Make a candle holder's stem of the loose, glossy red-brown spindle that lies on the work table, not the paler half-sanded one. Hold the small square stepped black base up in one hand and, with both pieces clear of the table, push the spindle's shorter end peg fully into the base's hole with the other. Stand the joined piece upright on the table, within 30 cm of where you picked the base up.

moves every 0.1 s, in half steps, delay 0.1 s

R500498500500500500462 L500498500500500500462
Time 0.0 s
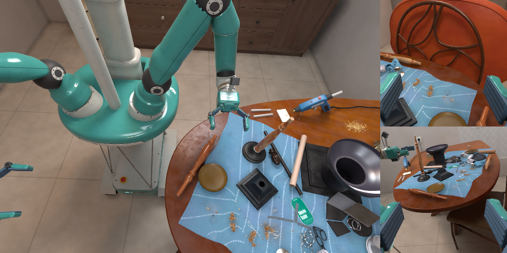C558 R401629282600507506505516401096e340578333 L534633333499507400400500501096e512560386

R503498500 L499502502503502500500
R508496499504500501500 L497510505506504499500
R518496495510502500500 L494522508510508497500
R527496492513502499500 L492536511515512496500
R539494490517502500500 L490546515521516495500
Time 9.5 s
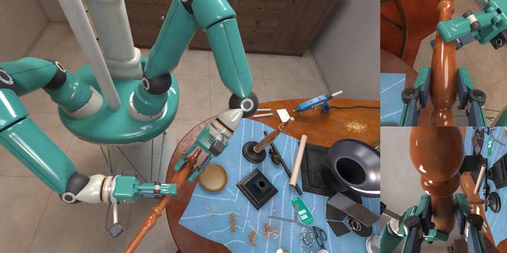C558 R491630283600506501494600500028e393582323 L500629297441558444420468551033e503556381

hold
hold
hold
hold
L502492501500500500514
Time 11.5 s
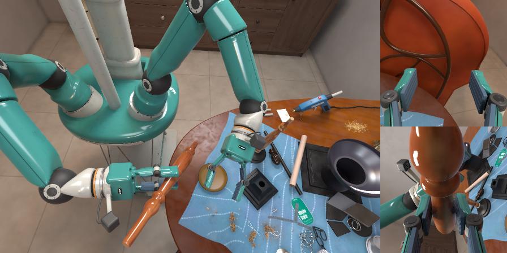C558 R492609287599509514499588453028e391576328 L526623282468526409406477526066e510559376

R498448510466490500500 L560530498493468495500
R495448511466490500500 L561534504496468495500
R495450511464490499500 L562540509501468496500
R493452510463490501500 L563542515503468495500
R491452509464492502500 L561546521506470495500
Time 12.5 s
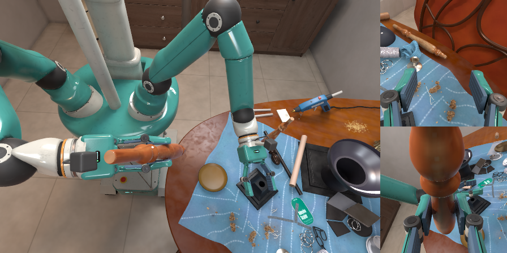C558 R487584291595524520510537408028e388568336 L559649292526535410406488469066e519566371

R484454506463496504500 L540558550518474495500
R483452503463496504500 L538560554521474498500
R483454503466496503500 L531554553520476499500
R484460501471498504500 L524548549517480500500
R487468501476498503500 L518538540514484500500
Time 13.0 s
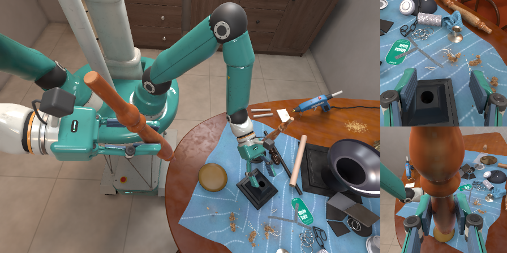C558 R483572291593533514512506401028e386565340 L568665306545549425415497447066e524570370

R492478501484498501500 L510526527512490501500
R494486501490500500500 L506514516507494500500
hold
R499496502500500500500
hold
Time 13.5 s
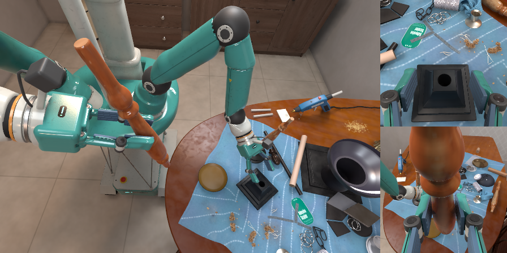C558 R481569291593535511513497401028e386564341 L570669310549553430418500443066e525570370

hold
L501502498
L502508497
L505516493
L505522489
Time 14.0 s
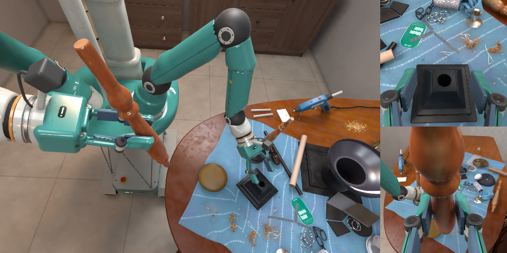C558 R481569291593535511513498401028e386564341 L570671309549553430418500443066e527572369

L506528487
L508532486
L506530487
L505524489500502500500
L503516492
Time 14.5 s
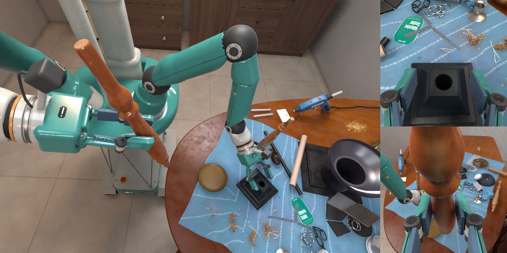C558 R481569291593535511513498401028e386564341 L572679306548553430418500443066e532580364

L502510497
L501504498
hold
hold
L499496502500500500460
L499496502500500500460
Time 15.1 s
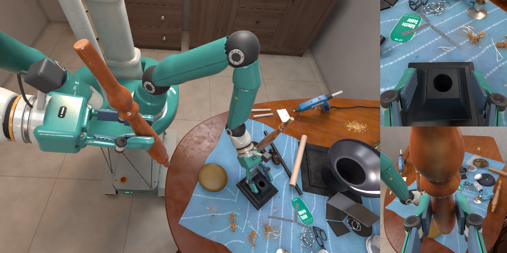C558 R481569291593535511513498401028e386564341 L572681305548553430417500444066e533581363

L500498500500500500460
L502498501500500500460
L502498501500500500460
L499498502500500500490
L500498500500500500490
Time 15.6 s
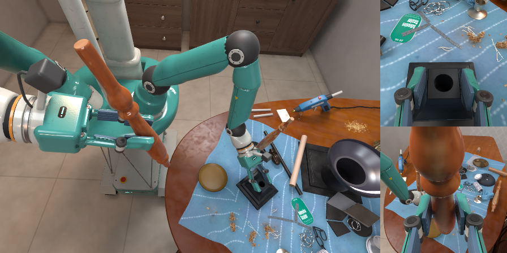C558 R481569291593535511513498401028e386564341 L573681305548553430417500444044e534581363

L500498500500500500490
hold
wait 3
L499486502
R502500501 L497472500
L487456498501506498500
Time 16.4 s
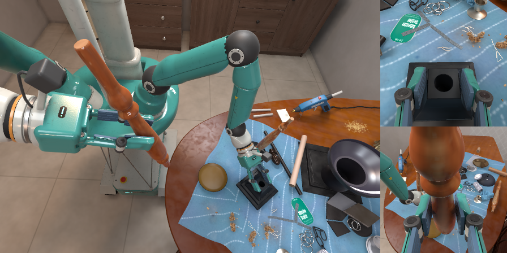C558 R482569291593535511513498401028e386564341 L572680305548553430417500444044e532579364

R500502503 L473444496501512498500
R500504503 L456438493502520497500
R500504503 L440436492502526497500
R500504500 L429438489502530497500
R502504501500498500500 L423442488503534495500
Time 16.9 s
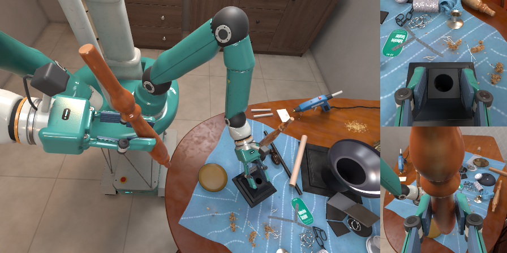C558 R482571292593535511513498401028e386564341 L561664303537553424409503458044e520566371

R502506501 L422444486503536495500
R502506501 L420444488503536495500
R500506500 L419442487503536495500
R500504500 L419444487502536497500
R502504501 L420444488502536497500
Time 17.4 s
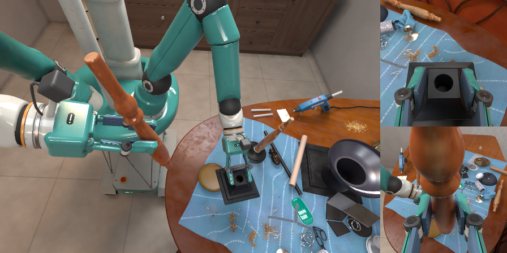C558 R482573291593535512514498401028e386564341 L539649299514555418401509490044e505557381

R502504501 L420444488503538495500
R502504501 L420442488503538495500
R502506501 L420442488504536498500
R502506501 L419444490504536498500
R502504501 L419444490503536495500
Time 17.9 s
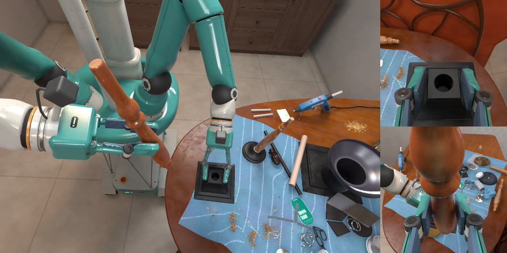C558 R483575291593535512514498401028e386564341 L517634296488558420404513523044e495553391

R500504500 L420442488503536495500
R502506501 L422444489502536497500
R502506501 L431450491502532497500
R502504501 L443458494504526498500
R500502500 L461470497503518500500
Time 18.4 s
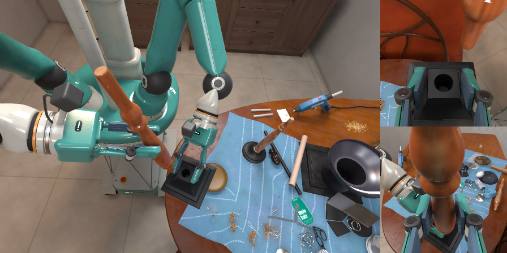C558 R483578291593535512514498401028e386564341 L497621293468562429416516552044e495554397

R500504500 L475480497500512500500
hold
R500500503
hold
hold
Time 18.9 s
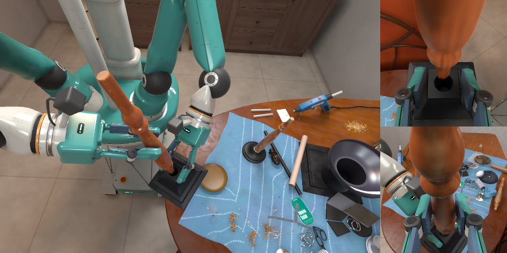C558 R483579291593535512514498401028e385564341 L493617293463563432420516558044e495554397

hold
R500500500
R502504501 L499496502
R502510501501500498500
R500512503
R503516502
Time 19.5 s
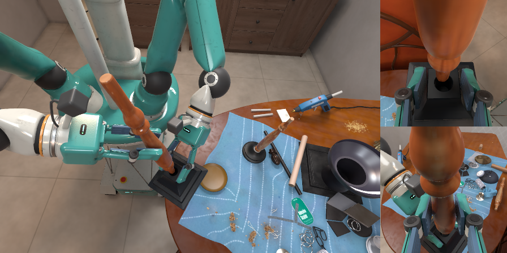C558 R484581292593534513514498401028e385564341 L492617293463563432420516558044e495554397

R503518502
R505520503502500501500
R504522501
R504522501
R504518501 L500498500
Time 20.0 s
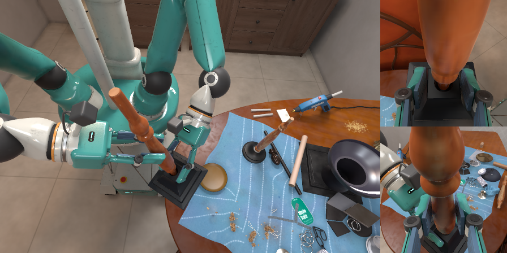C558 R485587292593535513514499401028e385565340 L492617293463563432420516558044e495554397

R503512502
R503510502
R502508501
R502506501
R502504501
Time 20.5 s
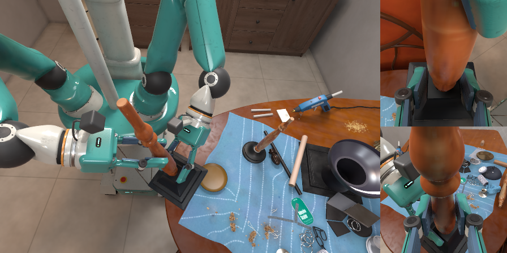C558 R486591292593535513514499401028e386565340 L492617292463563432420516558044e495554397

hold
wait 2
R500500500
R500502500
hold
hold
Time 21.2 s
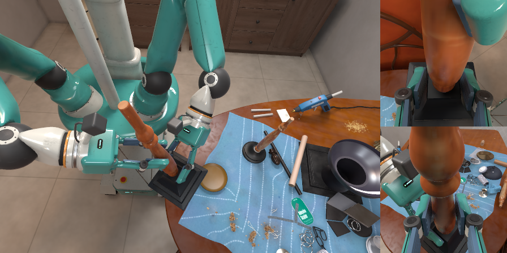C558 R486592292593534513514499401028e386565339 L492618292463563432420516558044e495554396

hold
R502502501500500500521
hold
hold
hold
hold
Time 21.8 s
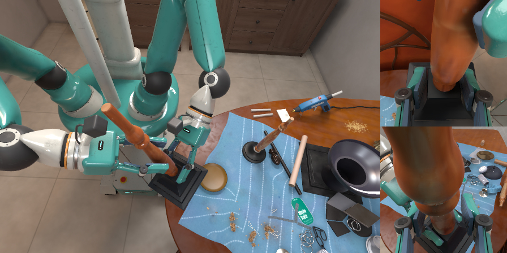C558 R486592292593534513514499401050e386566339 L492617292463563432420516558044e495554397

hold
R493498500
R481500499
R463504496
R444508493
R433512492
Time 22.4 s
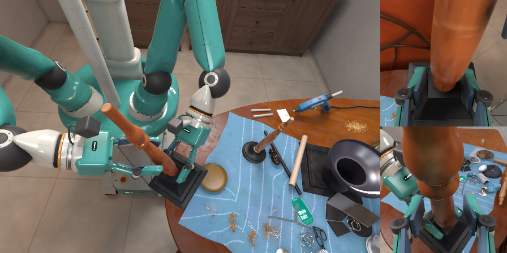C558 R480593291593534513514499401050e381564340 L493618293463563432420516558044e495554397

R428514491
R440510492
R459506496
R477504498
hold
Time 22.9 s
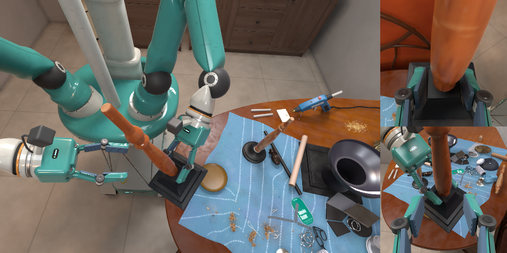C558 R465597289593534513514499401050e373563341 L492618292463563432420516558044e495554397

hold
hold
hold
L508502503499496502500
L518508503499492502500
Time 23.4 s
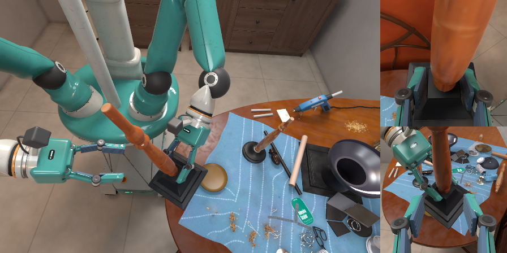C558 R464597289593534513514499401050e373563341 L493618293463562431420516557044e495554397

L531518505499486502500
L543528508498482503500
L557538509498476503500
L569544509498470503500
L575548511497466505500
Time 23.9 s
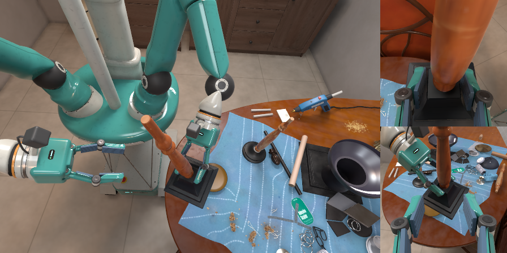C558 R464597289593534513514499401050e373563341 L507627294475560424410514540044e494553393

L577552512497466505500
L578552514497464505500
L580552512497464505500
L580552512498464503500
L577552512498466503500
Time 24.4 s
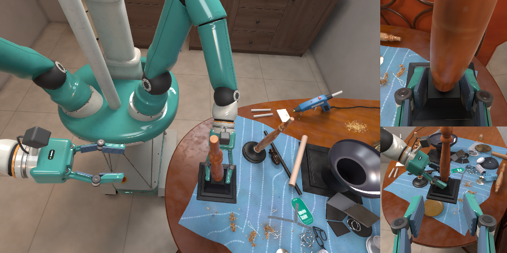C558 R464597289593534513514499401050e373563341 L528642298499556417401510508044e501555384

L577552512495466504500
L580550512495464504500
L580550512497464505500
L578550514497464505500
L578550514495464504500
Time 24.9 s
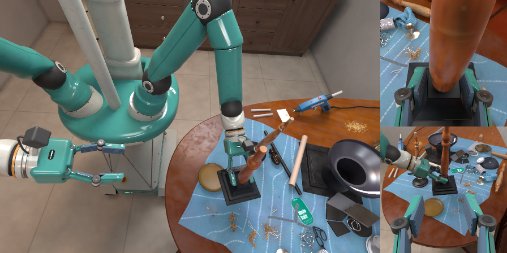C558 R464597289593534513514499401050e373563341 L550658301524554419403505475044e515562374

L578550511495466504500
L574550510495468504500
L566548510495470504500
L553546508498476503500
L540542506499482502500
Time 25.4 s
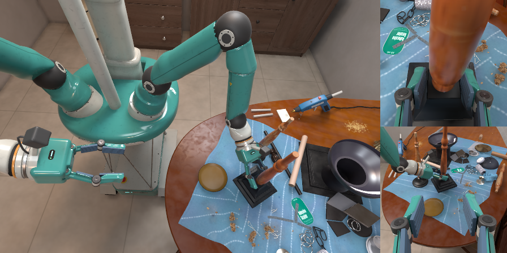C558 R465597289593534513514499401050e373563341 L569673305544553427414500449044e528574367

L525534503497488500500
L512528501497494500500
L506518499
L500510500
L497504500500500500500
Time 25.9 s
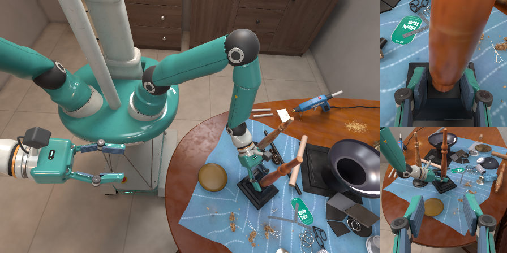C558 R465597289593534513514499401050e373563341 L573681305548552429417499444044e533581364

L497502500
hold
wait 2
L500498500500500500524
hold
hold
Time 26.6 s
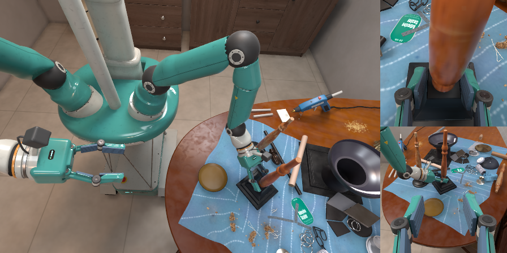C558 R464597289593534513514499401050e373563341 L573681305548552429417500444047e534581363

hold
hold
hold
hold
L495490507
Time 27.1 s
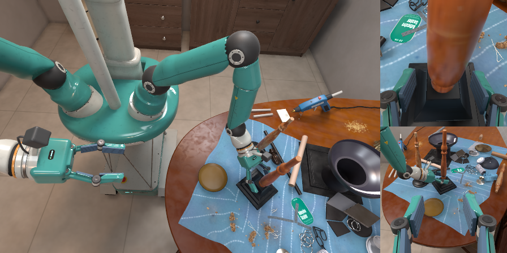C558 R464597289593534513514499401050e373563341 L573681305548552429417500444068e534581363

L490482518
L482470529
L477458536
L475444539
L474432538499500502500
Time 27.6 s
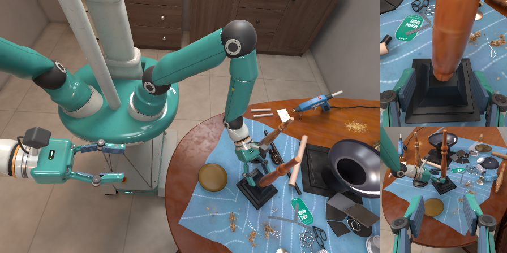C558 R465597289593534513514499401050e373563341 L568674312548552429417500444068e527572370

L476422534
L482420529
L484426523
L486436520
L491454516
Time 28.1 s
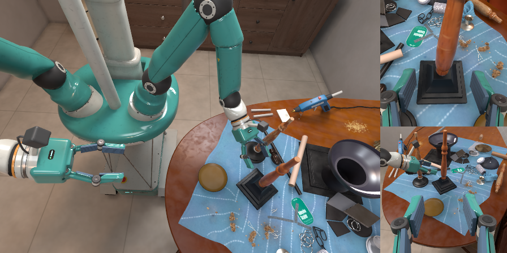C558 R464597289593534513514499401050e373563341 L562654320548552429417499444068e507558381

L495472511501500498500
L499486504
hold
L500496500
hold
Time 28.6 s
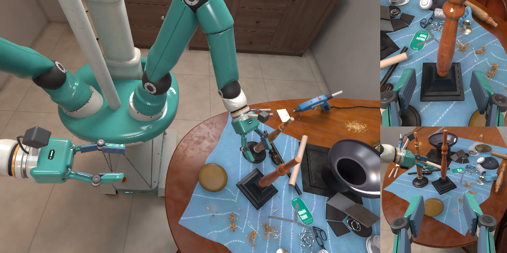C558 R464597289593534513514499401050e373563341 L562649321548552430417500444068e503556383

hold
hold
hold
hold
hold
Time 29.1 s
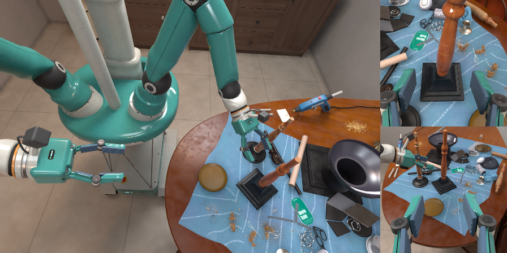C558 R464597289593534513514499401050e373563341 L561649321548552430417500444068e503556383

hold
hold
hold
hold
hold
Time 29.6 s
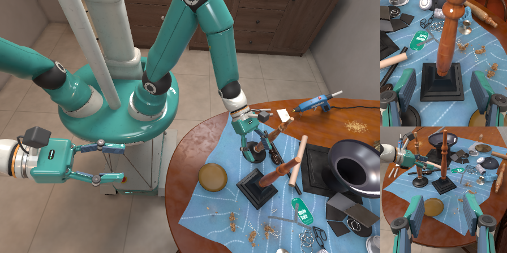C558 R464597289593534513514499401050e373563341 L561649321548552430417500444068e503556383

done
